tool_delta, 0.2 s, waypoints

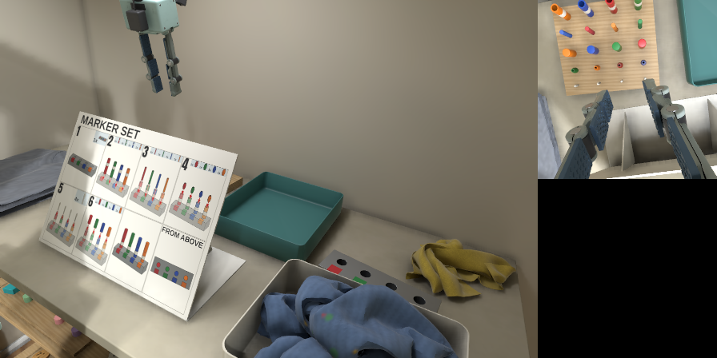R -229 168 816, 8 98 21, 91 1 -41, 41. Base. Camera 494, 3 44 90, 100 -6 0

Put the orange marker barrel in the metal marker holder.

R565452558501511496500 B499499500
